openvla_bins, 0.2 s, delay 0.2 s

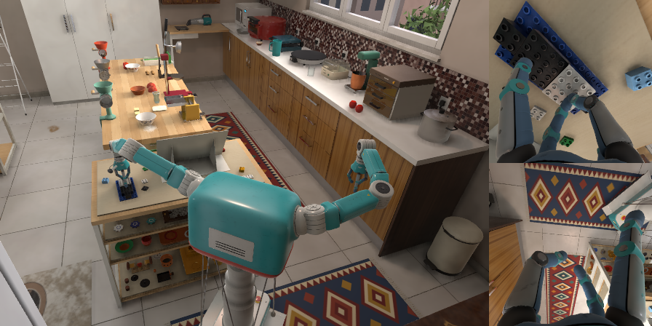R 570 96 1678, -5 82 57, -95 -22 23, 19, tips 0 -16 123, 92 0 112, 0 16 123, -96 0 109. L -684 85 1856, -4 83 56, -91 21 -36, 0, tips 0 4 123, 75 0 122, 0 -4 123, -75 0 122. Base. Camera 1202, 4 -83 -56

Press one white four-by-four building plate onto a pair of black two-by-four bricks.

128 128 128 128 128 128 37 128 128 128 128 128 128 128 128 128 128 128 128 128 133 130 128 128 128 0 128 130 129 126 128 129 128 124 131 130 128 129 128 128 128
